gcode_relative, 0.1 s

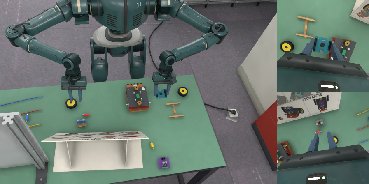R 445 -273 157, 32 -4 -95, -10 -100 1, 29. L 436 162 122, 31 -4 -95, -3 -100 4, 55. Base. Camera 1108 -184 1194, -53 17 -83, 17 98 9

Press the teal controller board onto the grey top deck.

T2 G91 G1 X-7.9 Y-26.1 Z-2.3 A0.3 B-0.4 C0.3 S44.9
